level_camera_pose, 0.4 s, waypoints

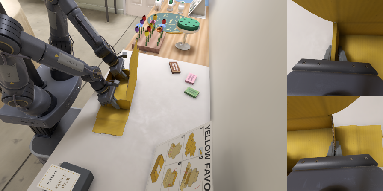R -98 667 542, 46 88 -6, -12 0 -99, 3. L -64 660 772, 55 83 8, -13 18 -98, 20. Base. Camera 686, 4 73 68, 100 -6 0
R476667385546588494488500401003 L484665443555583508487518402020 B500500500

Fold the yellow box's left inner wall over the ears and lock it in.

R475667385547588495489500401000 L485668443557582510489520403024
